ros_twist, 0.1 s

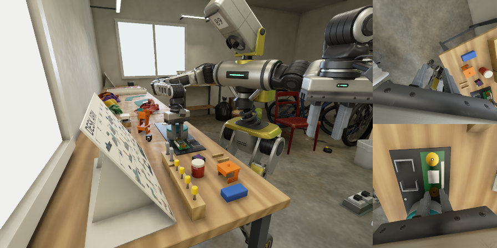R 358 -126 43, 0 0 -100, 99 -13 0, 23. L 328 391 209, 0 0 -100, 53 -85 0, 38. Base. Camera 796 471 352, -60 -73 -32, -77 64 -1

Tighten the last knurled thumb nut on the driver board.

right_twist: {linear: {x: -0.009, y: 0.006, z: 0.000}, angular: {x: 0.00, y: 0.00, z: -2.04}}
right_gripper: {position: 0.017}
left_twist: {linear: {x: 0.000, y: 0.000, z: 0.000}, angular: {x: 0.00, y: 0.00, z: 0.00}}
left_gripper: {position: 0.038}
cmd_vel: {linear: {x: 0.000, y: 0.000}, angular: {z: 0.00}}
